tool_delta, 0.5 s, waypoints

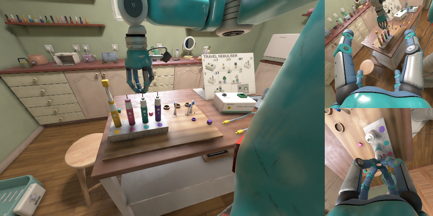R -73 153 359, 0 100 0, -81 0 -58, 14, tips 0 -14 122, 14 0 122, 0 14 123, -14 0 122. L -356 -72 -8, 49 40 78, 86 -40 -33, 126, tips 0 73 123, 73 0 123, 0 -73 123, -73 0 123. Base. Head -49 33. Camera 348, 0 55 84, 100 0 0

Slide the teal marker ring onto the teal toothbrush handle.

R501500518500501500486t500517490i475500484m501475483r523500486 L500499500 B500500500 E501500
